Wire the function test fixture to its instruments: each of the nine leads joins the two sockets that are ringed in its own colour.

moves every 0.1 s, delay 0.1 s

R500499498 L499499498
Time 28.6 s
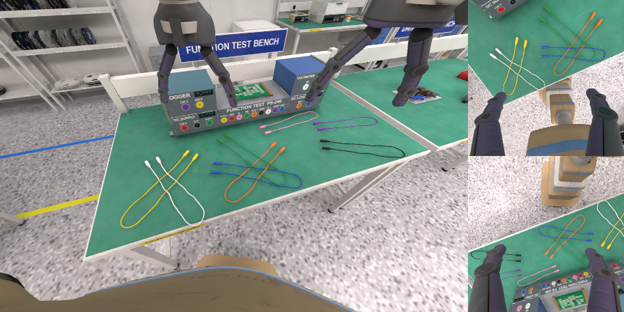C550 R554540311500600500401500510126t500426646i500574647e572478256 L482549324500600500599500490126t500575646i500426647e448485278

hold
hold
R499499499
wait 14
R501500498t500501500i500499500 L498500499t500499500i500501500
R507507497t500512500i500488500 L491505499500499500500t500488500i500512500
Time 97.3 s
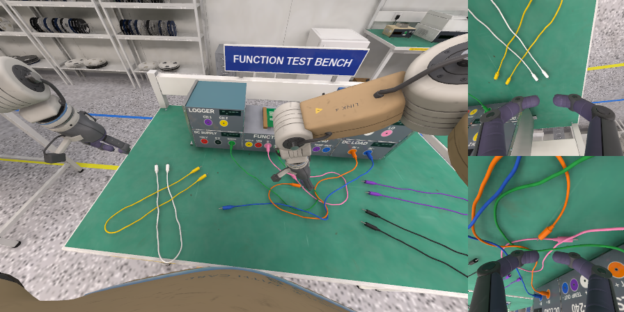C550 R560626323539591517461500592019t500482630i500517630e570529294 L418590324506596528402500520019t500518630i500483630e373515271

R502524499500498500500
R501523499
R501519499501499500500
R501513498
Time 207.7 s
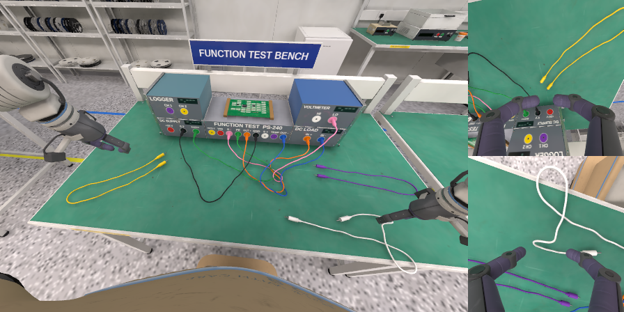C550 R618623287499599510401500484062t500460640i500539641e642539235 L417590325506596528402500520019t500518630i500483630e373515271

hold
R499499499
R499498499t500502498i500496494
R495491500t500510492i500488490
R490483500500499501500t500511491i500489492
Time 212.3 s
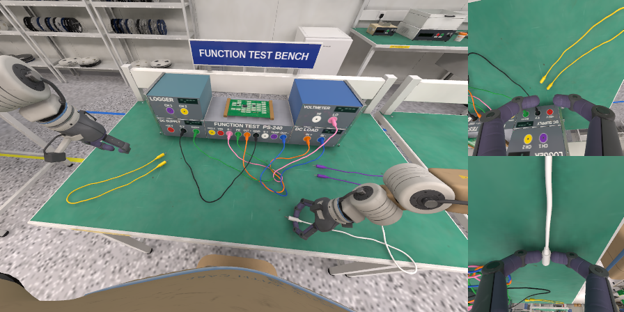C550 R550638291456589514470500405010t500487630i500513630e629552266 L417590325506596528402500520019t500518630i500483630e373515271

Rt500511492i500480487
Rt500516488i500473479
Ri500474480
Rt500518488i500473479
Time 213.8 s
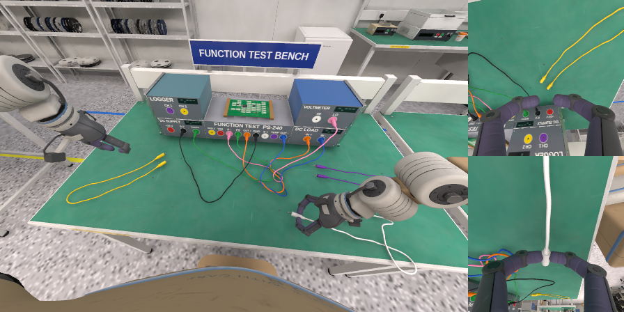C550 R550630291457589516463498407007t500488629i500512630e629545266 L417590325506596528402500520019t500518630i500483630e373515271

R497451525493533501500t500511493i500482488
R496453524494535502500t500513492i500479486
R495461521494536503500t500514490i500477483
R494472519495536504500t500516489i500474481e477472514
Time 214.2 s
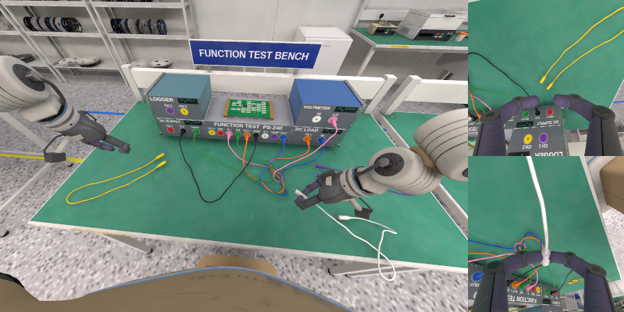C550 R550612299464590524428490431007t500488629i500511630e624531271 L417590325506596528402500520019t500518630i500483630e373515271

R492483527496535505500t500518487i500472478e476480516
R492491538497535506500
R493496541498532506500t500516489i500474480
R495498537499527505500t500517488i500473479
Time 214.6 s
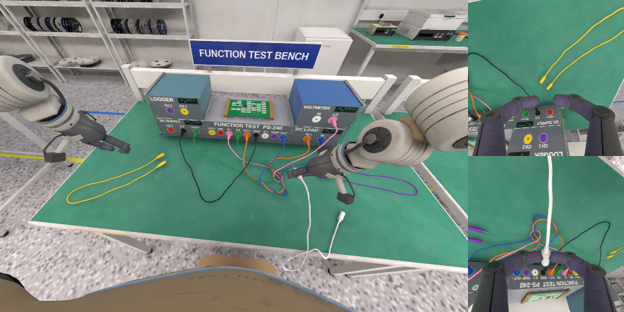C550 R547602313475590535404480482007t500488629i500511630e614522278 L417590325506596528402500520019t500518630i500483630e373515271

R496499529500518504500t500518487i500472477
R497499521500510503500
R499499511t500516489i500474480
Rt500513491i500478484
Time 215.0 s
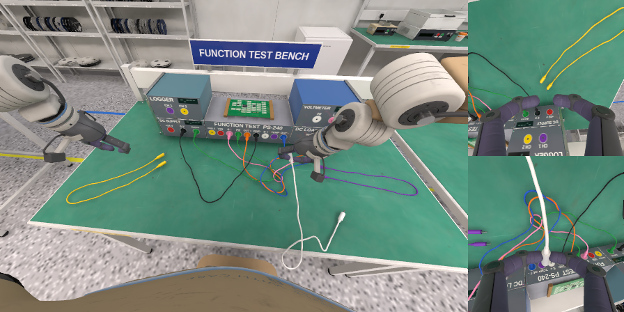C550 R545602326481590540404475510007t500488629i500511630e607523282 L417590324506596528402500520019t500518630i500483630e373515271

R501499499501500500500t500509494i500483489
Rt500508495i500486491
hold
B506506500
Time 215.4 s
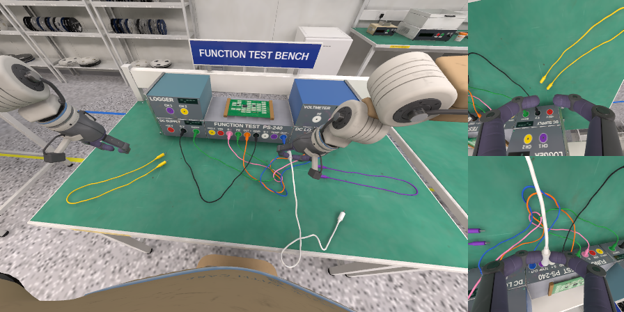C550 R545602328481589541404474511007t500488629i500511630e607523283 L417590324506596528402500520019t500518630i500483630e373515271

B516516501
B525525501
B529528501
B527525501
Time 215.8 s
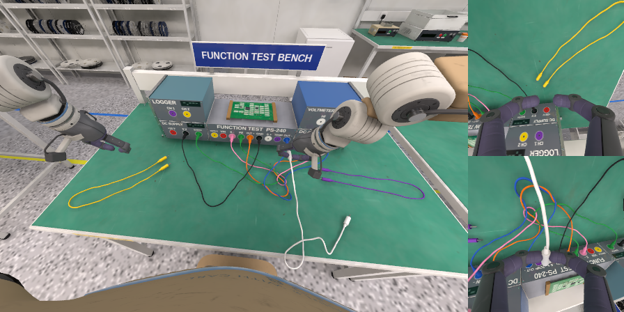C550 R544602329480589541404474511007t500488629i500511630e605524284 L417590325506596529402500520019t500518630i500483630e372515273

B520519501
R503497494
hold
hold
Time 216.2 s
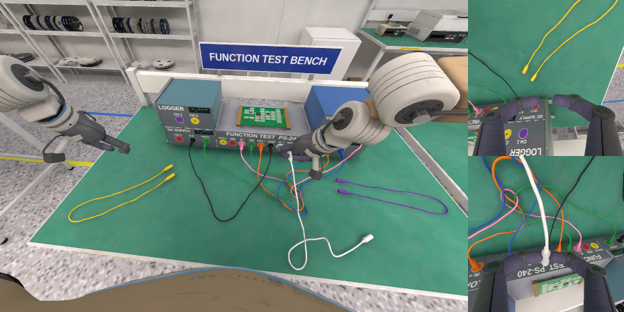C551 R545602326481589540404475511007t500488629i500511630e609523281 L418590324507596528402501520019t500518630i500483630e374515269

hold
hold
hold
hold
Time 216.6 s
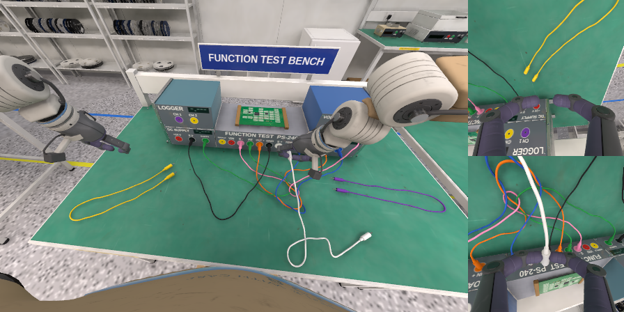C550 R544602328481589541404474511007t500488629i500511630e607524283 L417590325506596528402500520019t500518630i500483630e373515271

hold
hold
hold
R501500500
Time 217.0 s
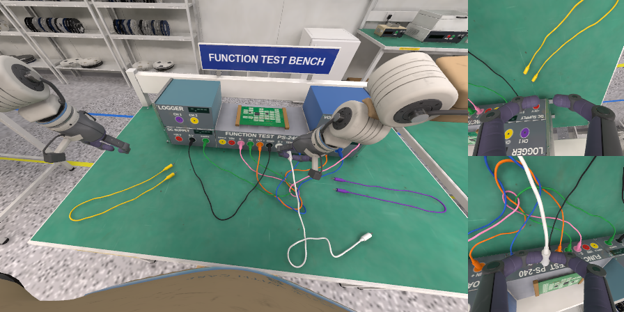C550 R545601327481589541404474510007t500488629i500511630e607523283 L417590324506596528402500520019t500518630i500483630e373515271

R501507504
R502515510
R503526517502500500500
R504535523503500500500
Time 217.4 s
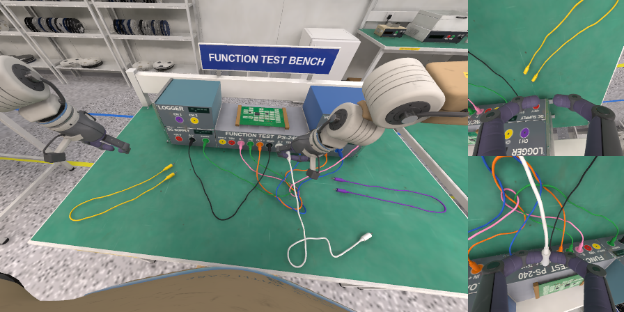C550 R545605330481589540404474511007t500488629i500511630e606526284 L417590325506596528402500520019t500518630i500483630e373515271

R504540526504500500500i500484490
R504538525504500500500t500510494i500482487
R503532520503500500500t500512492i500479485e493522506
R502523513502500500500t500514491i500477482
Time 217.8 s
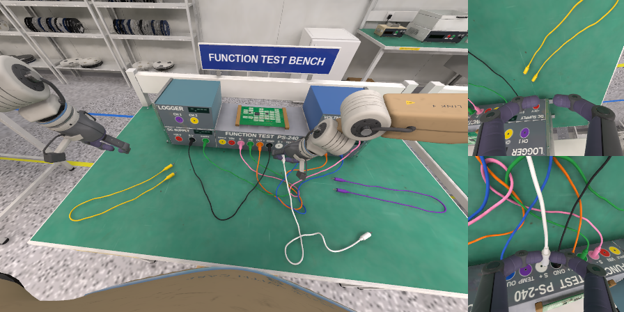C550 R546620340481588544404474510007t500488629i500511630e605538287 L417590324506596528402500520019t500518630i500483630e373515271

R502511506502500500500t500516489i500474480
Rt500515490i500475481
R501499499t500512492i500479485
R500499499t500508495i500484490
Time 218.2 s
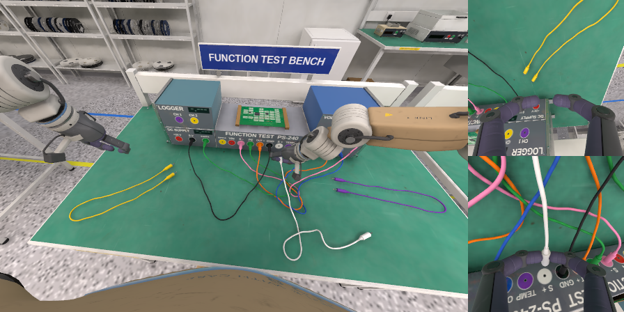C550 R547627344481587545404475509007t500488629i500511630e603542288 L417590324506596528402500520019t500518630i500483630e373515270

R500499500t500507496i500486491
R501496506
R502494512501500500500
R503495516
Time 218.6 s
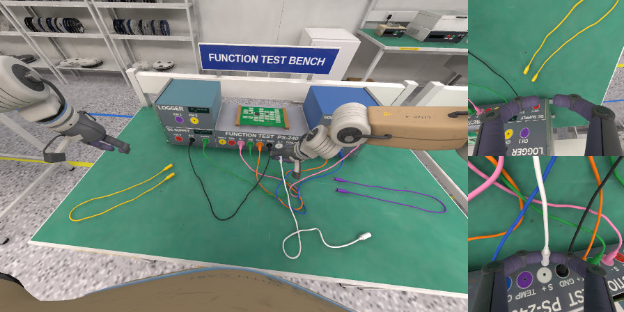C550 R546627345481587546404474509007t500488630i500511630e603542288 L417590324506596528402500520019t500518630i500483630e373515271

R503498515
R502500513
R501500510
R501500508
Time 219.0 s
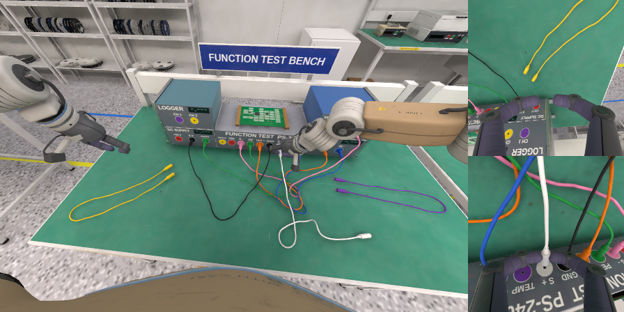C550 R547626353481587546404474509007t500488630i500511630e600542289 L417590324506596528402500520019t500518630i500483630e373515271

R502500507
R502499506
R501498505
R501498505t500509495i500484490
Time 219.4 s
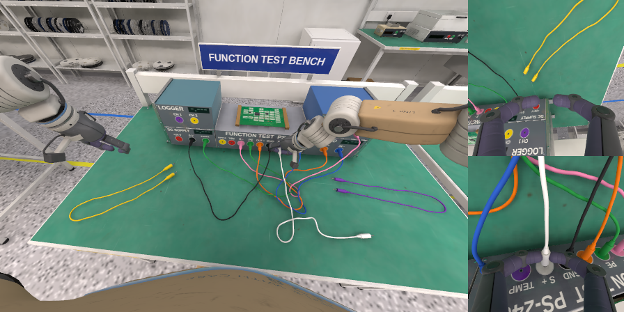C550 R547627356481587546404475509007t500488629i500511630e599543290 L417590324506596528402500520019t500518630i500483630e373515271

R502498506t500511494i500482488
R502498506t500513492i500479485
R502498506t500514491i500477483
R502498506t500516489i500475480
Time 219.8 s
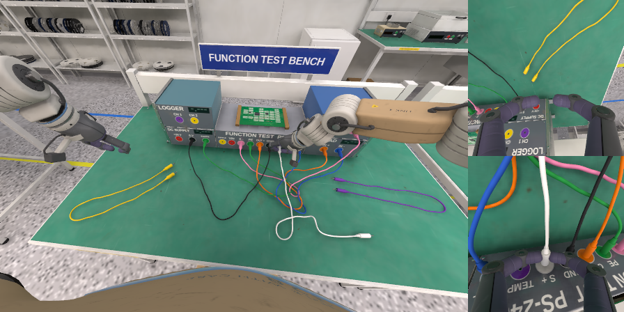C550 R548627357481587546404475509007t500488629i500511630e598544291 L417590325506596528402500520019t500518630i500483630e373515271

R502497507t500518488i500473478
R502497508
R502497509
R502498508t500518487
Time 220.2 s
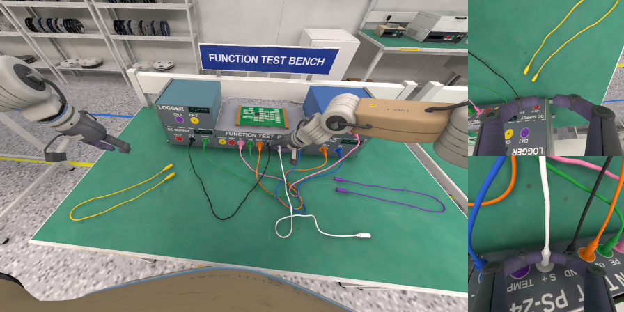C550 R548627359481587546404475509007t500488629i500511630e597544291 L417590325506596528402500520019t500518630i500483630e373515272

R502497508
R502498508
R501499507
R501498505
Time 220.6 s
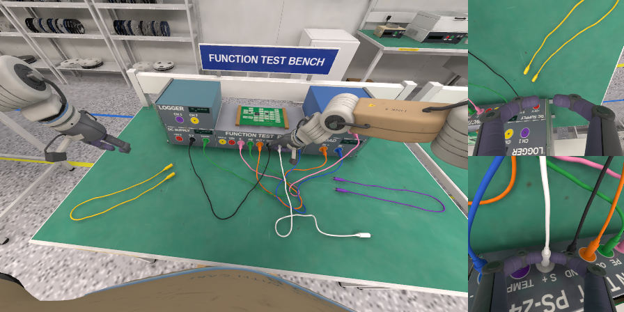C550 R548627360481587546404475508006t500488629i500511630e596544292 L418590325506596528402500520019t500518630i500483630e373515272

R501497502
hold
hold
R501497502
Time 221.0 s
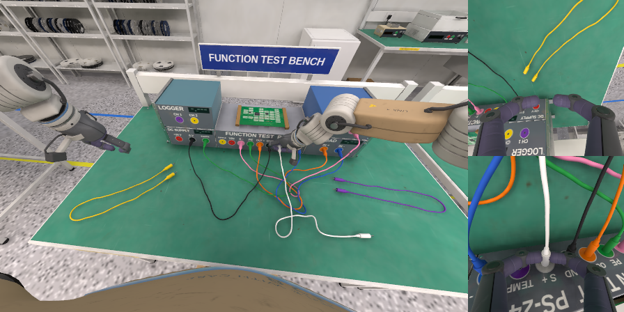C550 R548627359481587546404475509006t500488629i500511629e597544291 L417590325506596528402500520019t500518630i500483630e373515271

hold
Rt500514491i500478485
R501498500t500505497i500492496
R501499499t500499500i500501500
R501498499500500500500t500497500i500503500
Rt500495500i500504500
